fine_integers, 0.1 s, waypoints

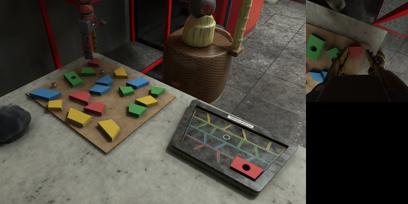R 449 -359 72, 0 0 -100, -92 -40 0, 60. Base. Camera 1138 609 709, -60 -49 -64, -65 76 2
44850,-35879,7246,26215,-17263,71,5957,0,0,0

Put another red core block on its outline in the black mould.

44969,-35526,6567,26358,-17033,51,5957,-15,11,1
